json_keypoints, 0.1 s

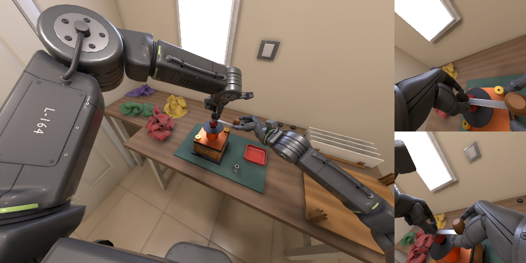R 547 -68 229, 26 90 -36, 96 -28 0, 18, tips 12 18 105, 13 61 105, 5 36 62, -8 34 56, -18 33 50. L 577 14 236, 0 0 -100, -92 -38 0, 12, tips 13 -21 105, 13 -55 106, 5 -37 54, -8 -33 49, -18 -33 45. Base. Camera 134 12 572, 70 13 -70, 18 -98 0
{"right": {"points": [516.4, -176.2, 272.2, 529.2, -63.3, 229.4, 565.6, -73.7, 229.4], "thumb": [12.4, 18.0, 104.6], "index": [12.7, 60.8, 105.1], "middle": [5.2, 36.1, 62.0], "ring": [-8.3, 33.6, 55.7], "little": [-18.3, 32.9, 50.2]}, "left": {"points": [576.9, 13.9, 356.5, 562.1, 7.8, 236.4, 592.0, 20.2, 236.5], "thumb": [13.0, -21.0, 104.8], "index": [13.2, -55.2, 106.0], "middle": [5.5, -36.9, 54.2], "ring": [-8.2, -33.3, 49.3], "little": [-18.0, -33.2, 44.7]}, "base": [0.0, 0.0, 0.000]}

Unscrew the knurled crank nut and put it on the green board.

{"right": {"points": [516.7, -175.4, 272.2, 529.6, -62.6, 229.3, 565.7, -72.9, 229.3], "thumb": [12.5, 18.0, 104.6], "index": [12.6, 60.5, 105.0], "middle": [4.6, 36.2, 62.2], "ring": [-8.4, 34.4, 55.3], "little": [-18.0, 32.2, 50.1]}, "left": {"points": [576.1, 14.4, 355.6, 558.6, 16.8, 235.6, 593.6, 12.4, 235.6], "thumb": [13.0, -18.6, 104.3], "index": [13.2, -57.6, 105.5], "middle": [5.5, -36.8, 54.4], "ring": [-8.3, -33.3, 49.4], "little": [-17.8, -33.3, 44.2]}, "base": [0.1, -0.1, 0.000]}
